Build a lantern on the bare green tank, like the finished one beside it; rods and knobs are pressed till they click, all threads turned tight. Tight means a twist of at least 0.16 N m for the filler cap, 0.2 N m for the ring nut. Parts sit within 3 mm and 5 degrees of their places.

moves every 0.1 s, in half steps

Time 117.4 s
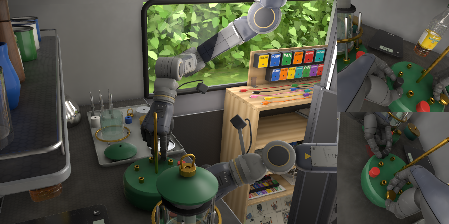C523 R497603428500600501462501408017t514532623i524563625m506564625r491541559l479540554e522564527 L505606397442555560572501569009t520471624i518439623m506457573r490460564l479461558e627571358

R500502500499592502500
R500502500500598500500
R498502499502602501500r499501498l500501498
R498502499502604501500e500518414
R500502500500604500500e490500407
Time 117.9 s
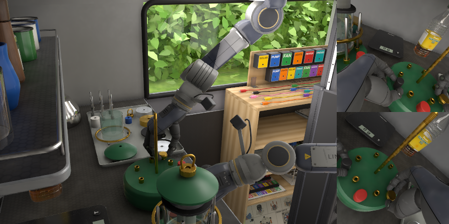C523 R497603427500600500403500477017t515532623i524563625m506564625r490542556l478542551e526573512 L505606397442555560572501569009t520471624i518439623m506457573r490460564l479461558e627571358

R498500499502604501500e488490402
R498500499502594501500
R500500500502574501500
R500500500500550500500
R500500500500524500500
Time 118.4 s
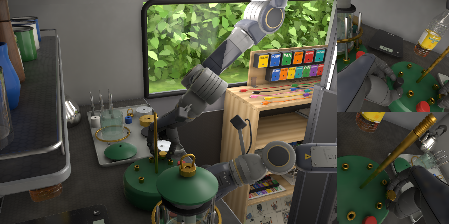C523 R497603427500600500411500545017t515532623i524563625m506564625r490542556l478542551e526572491 L505606397442555560572501569009t520471624i518439623m506457573r490460564l479461558e627571358

hold
R499500502
hold
R499500502500498500500t501508498i499496499m500496499e494494504
R499500502500496500500t500501500i500499500m500499500
R499498502500486500500t500499500i500501500m500501500
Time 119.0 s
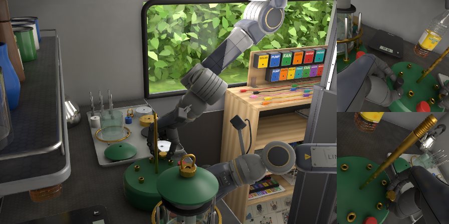C523 R497603427499600501411499545017t515531623i524563625m506564625r490542556l478542551e525571490 L505606397442555560572501569009t520471624i518439623m506457573r490460564l479461558e627571358

R499496502500466500500t500498500i500503500m500503500
R499496502501442498500
R499498502501418498500i500501500e495504579
R499500502499402497500
R500502504499398497500e501496599
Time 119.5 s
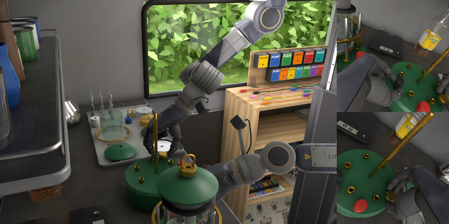C523 R496602427500600501401500483023t515529624i524566625m506567625r490542556l478542551e525572507 L505606397442555560572501569009t520471624i518439623m506456573r490460564l479461558e627571358

R500502504498396499500t500499500i500501500r500499502l500499501
R499500502498396499500r500500503l500499503e496474582
R497500501498400499500r500500503l500499504
R497500501499404497500t500499500r500500503l501499503
R497500501499408497500r500499503
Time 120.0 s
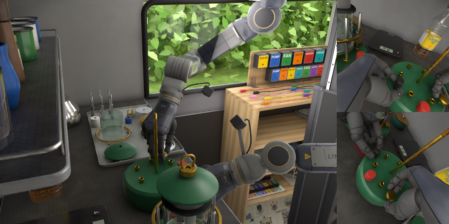C523 R497603428500600501458501409024t515528624i524567625m506567625r490542559l478540555e522564526 L505606397442555560572501569009t520471624i518439623m506456573r490460564l479461558e627571358

R496502500498412499500l501500501
R496504500498414499500l500500501
R496502498498422499500t500499501r500500502l500500502
R498500499498436499500
R500500500500458500500r500500502
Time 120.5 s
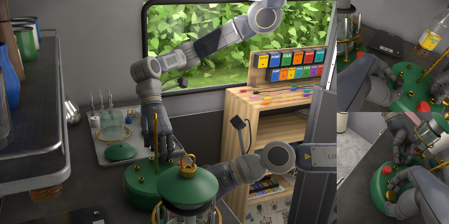C523 R496603428500600500532500405025t515527624i524567625m506567625r490541563l478540557e516558521 L505606397442555560572501569009t520471624i518439623m506456573r490460564l479461558e627571358

R500500500l501500501
Rr500500502
R499500502500500500500t500499500l500500501
Rl500500501
Rt500502500i499499500m500499500r500499501l500499502
R498500499500502500500
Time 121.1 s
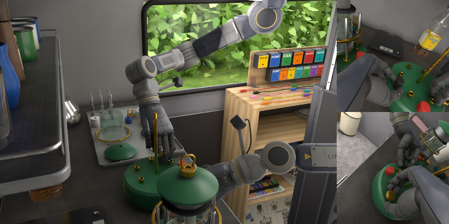C523 R496603428500600500539501408025t515527624i524567625m506567625r490540566l478539559e515557519 L505606397442555560572501569009t520471624i518439623m506456573r490460564l479461558e627571358

R498500499500504500500t501508498i499497499m500497499r500500499l501500500
R500502500500506500500t500503500i500497500m500497500r500500501
R499502502500506500500t501505499r500501500e499496506
R500500500500520500500t501511497i500495499m500496499r500500497l500500498e503500517
R502502501500542500500t502516495i499493498m500494497r500500497
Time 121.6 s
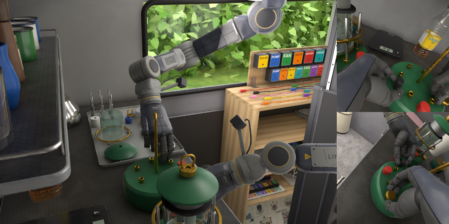C523 R496603428500600501526501403018t514531624i524565625m506564625r490541564l479539558e515557521 L505606397442555560572501569009t520471624i518439623m506456573r490460564l479461558e627571358

R502502501500564500500r500500497l501500497e529534529
R502502501500580500500t503515496i499492498m500493498r500500497
R502502501500588500500m500493498l501501498e534538513
R503502499500590500500r500500497l500500498
R501502498500592500500l500500498
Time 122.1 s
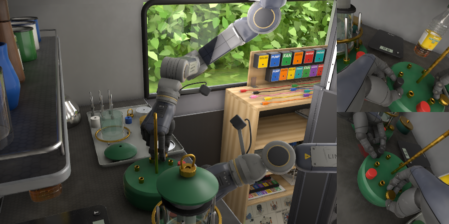C523 R496603428500600500450501414017t514532624i524564625m506564625r490540560l479540554e524567526 L505606397442555560572501569009t520471624i518439623m506456573r490460564l479461558e627571358

R501502498502598501500t504514496r500501497l500500498
R501502498502602501500t504513496i498493498m500494498l500501498
R501502498501604503500t504512497i498494498m500495498r500501498l500501498e502520419
R501502498502604501500t504510497e492504408
R499502497502604501500i499494498m500496498r499501499l500501499e488490402
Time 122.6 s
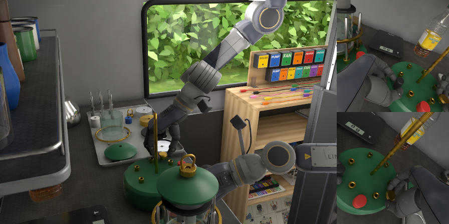C523 R496603428500600500400500493018t515531624i524564625m506564625r490541557l479541552e526574508 L505606397442555560572501569009t520471624i518439624m506456573r490460564l479461558e627571358

R499500497502596501500t503511497
R501500498502578501500t503514496i499493498m499495498r499501499
R501500498502556501500t503516495m499494498r500501499
R500500500502530501500i499492498e496490470
hold
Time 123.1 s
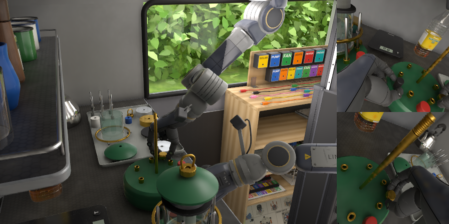C523 R497603427499600500411499545017t515532624i524564625m505564625r490543556l478542551e526572490 L505606397442555560572501569009t520471624i518439624m506456573r490460564l479461558e627571358

Rm501493497
hold
R498500499t502510497i499494498m500496498
R498500499500498500500t500502500i500499500m499499500
R498500499500488500500t500499500i500501500m499501500
R497498501501470498500t500498500i500503500m500502500
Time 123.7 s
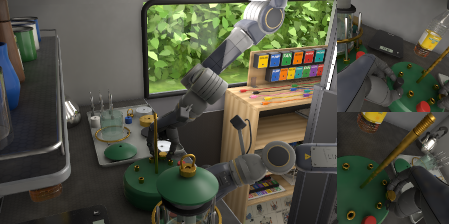C523 R496603427499600501408499539020t515530624i524565625m505565625r490543556l478542551e526571491 L505606397442555560572501569009t520471624i518439624m506456573r490460564l479461558e627571358

R499496502501448498500t500498500i500503500m500503500
R498498504501424498500i500502500m500502500e496506575
R500500504501404498500m500501500
R501502503498398499500m500499500e501498599
R499502502498396499500t500499500r500500501l500500501
